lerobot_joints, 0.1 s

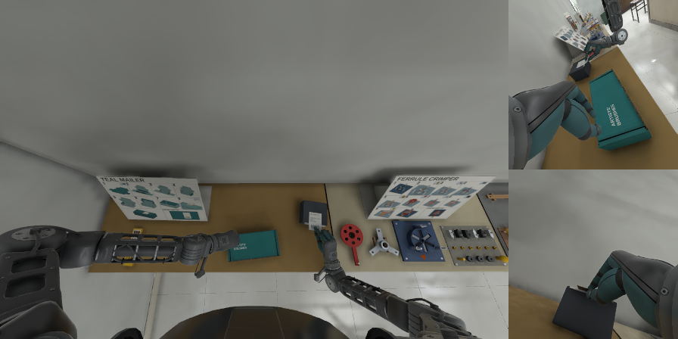R joints -11 41 -70 61 62 91 -4, 243 -293 843, 86 31 -42, 46 -7 89, 0, tips 15 40 124, 17 51 125, 6 44 70, -10 40 62. L joints 46 55 -117 123 1 -28 38, 189 97 890, 0 -1 -100, -27 96 -1, 7, tips 15 -31 124, 15 -63 125, 6 -43 75, -10 -40 67. Torso joints 558. Base. Head 0 69. Camera 216 0 1696, 36 0 -93, 0 -100 0
{"right_j1.pos": -11.4, "right_j2.pos": 41.2, "right_j3.pos": -70.0, "right_j4.pos": 61.5, "right_j5.pos": 61.6, "right_j6.pos": 90.9, "right_j7.pos": -4.4, "right_grip.pos": 0, "right_thumb_x.pos": 14.9, "right_thumb_y.pos": 39.7, "right_thumb_z.pos": 124.2, "right_index_x.pos": 16.7, "right_index_y.pos": 50.7, "right_index_z.pos": 125.3, "right_middle_x.pos": 5.9, "right_middle_y.pos": 43.6, "right_middle_z.pos": 70.1, "right_ring_x.pos": -10.2, "right_ring_y.pos": 40.2, "right_ring_z.pos": 62.3, "left_j1.pos": 45.9, "left_j2.pos": 55.2, "left_j3.pos": -117.1, "left_j4.pos": 123.4, "left_j5.pos": 0.5, "left_j6.pos": -27.8, "left_j7.pos": 38.0, "left_grip.pos": 8, "left_thumb_x.pos": 15.0, "left_thumb_y.pos": -30.6, "left_thumb_z.pos": 124.2, "left_index_x.pos": 15.5, "left_index_y.pos": -62.8, "left_index_z.pos": 125.1, "left_middle_x.pos": 6.3, "left_middle_y.pos": -43.4, "left_middle_z.pos": 74.7, "left_ring_x.pos": -9.8, "left_ring_y.pos": -40.3, "left_ring_z.pos": 66.5, "t1.pos": 557.7, "forward.pos": 0.0, "left.pos": 0.0, "turn_left.pos": 0.0, "pan.pos": 0.0, "tilt.pos": 68.7}

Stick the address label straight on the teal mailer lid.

{"right_j1.pos": -11.7, "right_j2.pos": 42.5, "right_j3.pos": -69.8, "right_j4.pos": 63.9, "right_j5.pos": 61.8, "right_j6.pos": 90.2, "right_j7.pos": -5.3, "right_grip.pos": 0, "right_thumb_x.pos": 15.8, "right_thumb_y.pos": 50.6, "right_thumb_z.pos": 120.2, "right_index_x.pos": 18.6, "right_index_y.pos": 38.5, "right_index_z.pos": 120.2, "right_middle_x.pos": 5.9, "right_middle_y.pos": 43.6, "right_middle_z.pos": 67.1, "right_ring_x.pos": -10.2, "right_ring_y.pos": 40.6, "right_ring_z.pos": 59.7, "left_j1.pos": 45.9, "left_j2.pos": 55.2, "left_j3.pos": -117.1, "left_j4.pos": 123.4, "left_j5.pos": 0.5, "left_j6.pos": -27.8, "left_j7.pos": 38.0, "left_grip.pos": 8, "left_thumb_x.pos": 15.0, "left_thumb_y.pos": -31.3, "left_thumb_z.pos": 123.9, "left_index_x.pos": 15.3, "left_index_y.pos": -63.2, "left_index_z.pos": 125.2, "left_middle_x.pos": 5.4, "left_middle_y.pos": -43.3, "left_middle_z.pos": 74.2, "left_ring_x.pos": -9.8, "left_ring_y.pos": -41.0, "left_ring_z.pos": 66.0, "t1.pos": 557.7, "forward.pos": 0.0, "left.pos": 0.1, "turn_left.pos": 0.0, "pan.pos": 0.0, "tilt.pos": 68.7}
